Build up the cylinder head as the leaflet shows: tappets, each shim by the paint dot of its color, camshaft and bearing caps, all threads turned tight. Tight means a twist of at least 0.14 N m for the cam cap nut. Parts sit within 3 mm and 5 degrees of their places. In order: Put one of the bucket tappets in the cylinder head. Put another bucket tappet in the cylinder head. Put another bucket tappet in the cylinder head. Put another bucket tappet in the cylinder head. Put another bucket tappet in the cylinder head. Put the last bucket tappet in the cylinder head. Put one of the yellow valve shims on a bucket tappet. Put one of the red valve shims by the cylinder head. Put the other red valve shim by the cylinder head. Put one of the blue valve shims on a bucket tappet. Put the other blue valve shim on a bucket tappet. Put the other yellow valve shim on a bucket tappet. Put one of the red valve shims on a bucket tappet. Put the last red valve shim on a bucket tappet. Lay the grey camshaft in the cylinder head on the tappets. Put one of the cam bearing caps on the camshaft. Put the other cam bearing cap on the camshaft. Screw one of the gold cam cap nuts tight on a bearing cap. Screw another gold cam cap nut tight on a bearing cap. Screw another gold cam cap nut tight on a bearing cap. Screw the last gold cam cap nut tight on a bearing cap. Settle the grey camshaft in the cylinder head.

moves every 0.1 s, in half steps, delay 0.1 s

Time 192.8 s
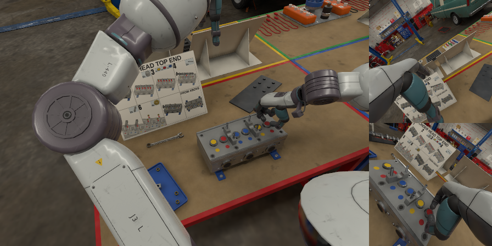C548 R571659392500600500437500578007t524538633i526575635m509555585e702605355 L515578423500600500533500406119t522514652i530370654m506370654e454564314

hold
Rt500501500i500499500
Rt500501500i500500501
Rt500499500i500501500
hold
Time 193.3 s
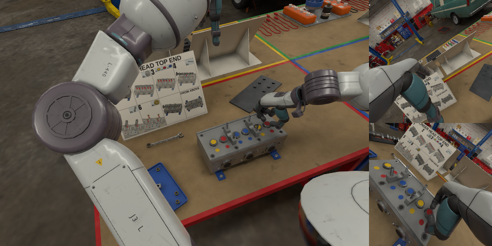C548 R571659392500600500437500577007t524538634i526575636m509555585e702605355 L515578423500600500533500406119t522514652i530370654m506370654e454564314

Rt500498500i500502500
Rt500496500i499505500m500500502
Ri499506500
Rt500498500i499506500m500500502
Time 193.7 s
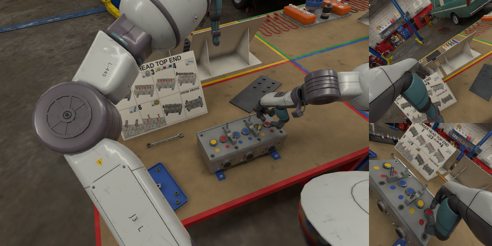C548 R571659392500600500437500577012t524535634i526579636m509555586e702605355 L515578423500600500533500406119t522514652i530370654m506370654e454564314

Ri500502500m500500504
Rt500501500m500500505
R500492500
R500478500m500500503
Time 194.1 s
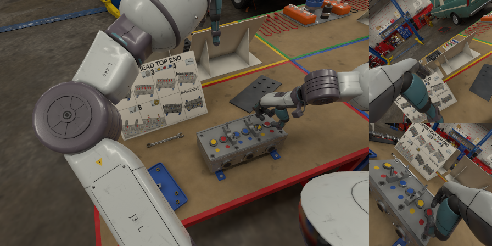C548 R571659392500600500437500577014t524534634i526582635m509555590e702605355 L515578423500600500533500406119t522514652i530370654m506370654e454564314

R500464500
R500458500
R500466500
hold
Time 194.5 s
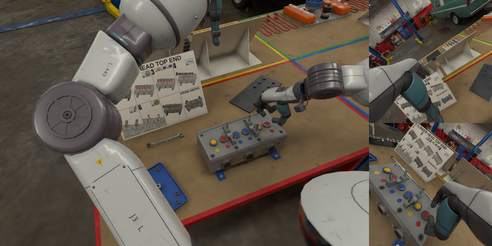C548 R571651392500600500437500577013t524535634i526582635m509555592e702603355 L515578423500600500533500406119t522514652i530370654m506370654e454564314

hold
hold
hold
B502498500
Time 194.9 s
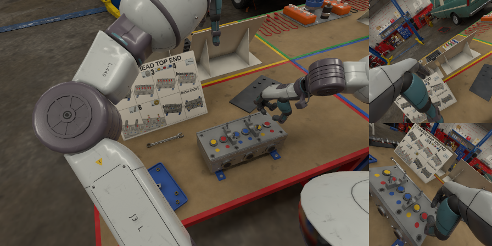C548 R571650392500600500437500577013t524535634i526582635m509555592e702603355 L515578423500600500533500406119t522514652i530370654m506370654e454564314

B506492500
B513484501
B519477501
B523472501
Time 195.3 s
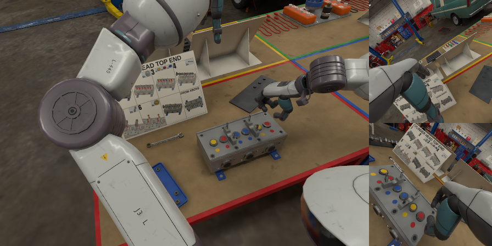C548 R573650396500600501436500577013t524535634i526582635m509555592e704603358 L517577426500600501534501406119t522514652i530370654m506370654e456564318

B524470501
B524470501
B522473501
B517479501
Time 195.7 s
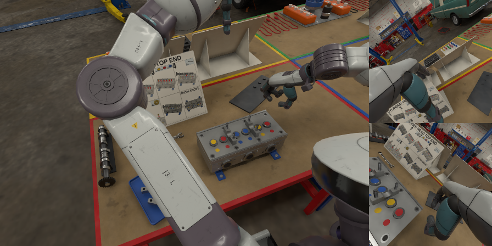C548 R582650412500600500436500577013t524535634i526582635m509555592e712603373 L526578442500600500534500406119t522514652i530370654m506370654e464564332

R498498499 B511487500
hold
R497496494
hold
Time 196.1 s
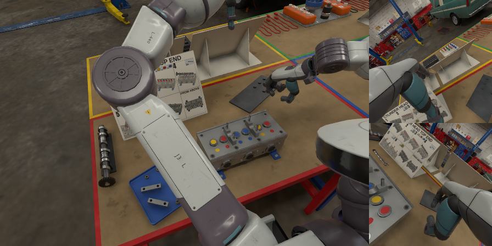C548 R585651418500600500436500577013t524535634i526582635m509555592e716603380 L530578448500600500534500406119t522514652i530370654m506370654e469564339

hold
hold
hold
Lm500501500
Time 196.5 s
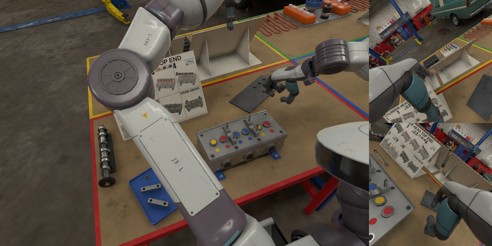C548 R585650417500600500436500577013t524535634i526582635m509555592e716603380 L529578447500600500534500406119t522514652i530370654m506370654e468564338

Li498500500m500518500
Li495500500m501556481
Li493500499m502567457
Li494500499m502552443
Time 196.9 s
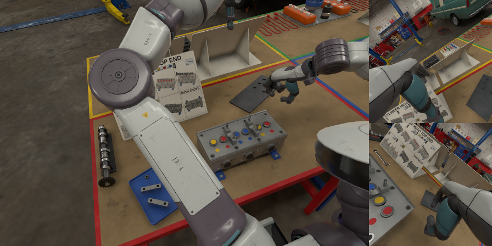C548 R585650416500600500436500577013t524535634i526582635m509555592e716603380 L529578447500600500534500406096t522514652i525371653m506423636e468564338

Lm502522457
hold
hold
hold
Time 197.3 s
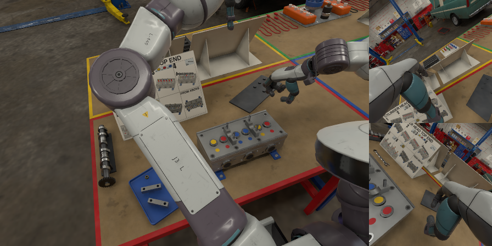C548 R585650417500600500436500577013t524535634i526582635m509555592e716603380 L529578447500600500534500406085t522514652i522371653m508445593e468564338

hold
L500500500
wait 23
R492496502500488500500 L487494495500502500500t500497501i500510502
R486492506500474500500 L471490487501504498500t500494501i500514502
